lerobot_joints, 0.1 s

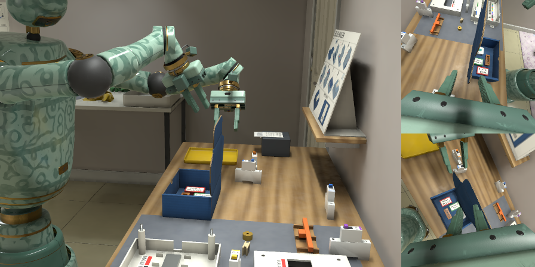R joints 107 17 -80 92 104 -97 24, 576 16 292, 44 25 -86, 89 -21 40, 24. L joints 81 29 -51 62 129 -106 -30, 634 156 201, 3 -65 -76, -100 -1 -3, 50. Torso joints 271. Base. Camera 782 -1205 533, -16 95 -25, 99 17 1
{"right_j1.pos": 106.8, "right_j2.pos": 16.5, "right_j3.pos": -79.7, "right_j4.pos": 91.6, "right_j5.pos": 104.1, "right_j6.pos": -96.7, "right_j7.pos": 24.2, "right_grip.pos": 22, "left_j1.pos": 81.0, "left_j2.pos": 29.0, "left_j3.pos": -50.7, "left_j4.pos": 61.6, "left_j5.pos": 129.3, "left_j6.pos": -105.6, "left_j7.pos": -30.1, "left_grip.pos": 45, "t1.pos": 271.3, "forward.pos": 0.0, "left.pos": 0.0, "turn_left.pos": 0.0}

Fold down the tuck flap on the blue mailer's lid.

{"right_j1.pos": 103.9, "right_j2.pos": 13.4, "right_j3.pos": -76.8, "right_j4.pos": 82.9, "right_j5.pos": 98.2, "right_j6.pos": -92.7, "right_j7.pos": 8.7, "right_grip.pos": 22, "left_j1.pos": 81.1, "left_j2.pos": 28.9, "left_j3.pos": -50.8, "left_j4.pos": 61.9, "left_j5.pos": 128.7, "left_j6.pos": -105.3, "left_j7.pos": -29.9, "left_grip.pos": 45, "t1.pos": 271.3, "forward.pos": 0.0, "left.pos": 0.1, "turn_left.pos": 0.0}
